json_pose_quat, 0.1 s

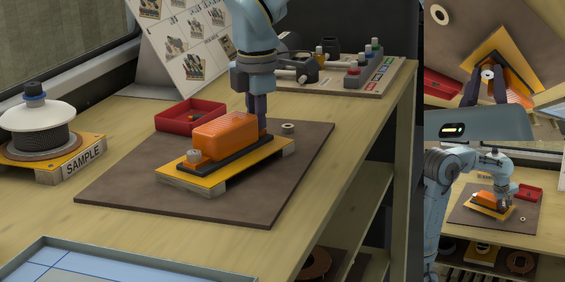R 503 -183 927, 0 0 -100, -73 69 0, 23. Camera 96 807 1331, 42 -83 -38, -90 -43 -6
{"arm": {"position": [0.503, -0.183, 0.927], "rotation": [0.000, -0.395, 0.919, -0.002], "gripper": 0.023}}

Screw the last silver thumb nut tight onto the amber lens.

{"arm": {"position": [0.501, -0.186, 0.927], "rotation": [0.001, -0.538, 0.843, -0.002], "gripper": 0.038}}
